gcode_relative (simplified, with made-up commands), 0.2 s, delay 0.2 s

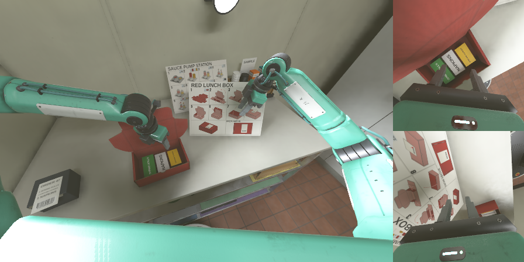R 618 -175 226, 12 28 -95, -99 -1 -13, 34. L 455 174 162, 18 -6 -98, -35 -94 0, 60. Base. Head 3 47. Camera 135 4 599, 67 4 -74, 5 -100 0

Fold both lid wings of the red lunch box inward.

T1 G91 G1 X0.4 Y-0.1 Z-0.2 A0.0 B0.0 C0.0 S34.8
T2 G91 G1 X0.4 Y-0.1 Z-0.2
M100 (base) -11.1 -7.1 3.2
